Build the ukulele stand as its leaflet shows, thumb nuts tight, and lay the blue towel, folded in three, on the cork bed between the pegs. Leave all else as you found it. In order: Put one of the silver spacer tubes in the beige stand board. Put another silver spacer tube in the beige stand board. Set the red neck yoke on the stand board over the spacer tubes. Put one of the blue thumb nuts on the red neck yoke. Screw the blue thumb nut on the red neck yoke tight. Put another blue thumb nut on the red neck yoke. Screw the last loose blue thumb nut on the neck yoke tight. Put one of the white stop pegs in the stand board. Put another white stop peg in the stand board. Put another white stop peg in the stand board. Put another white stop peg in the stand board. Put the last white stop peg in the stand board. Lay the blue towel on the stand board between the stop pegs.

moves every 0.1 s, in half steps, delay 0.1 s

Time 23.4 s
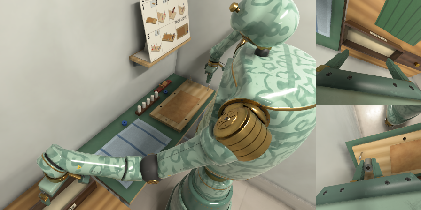C541 R599696530500600500442500418021e633580507 L423681331476597510462500408110e504651335

R518514522
hold
hold
hold
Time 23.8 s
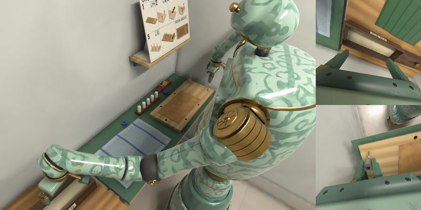C541 R602698534499600500443500418021e632582508 L423681331476597510462500408110e504651335

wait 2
R502502498
R502506496
R502510496498500498500
R500510498
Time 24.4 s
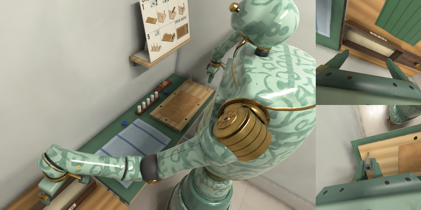C541 R602699534500600500443500418021e632583508 L423681331476597510462500408110e504651335

R500510500500500500500
R500510500
R500510500
R500510500
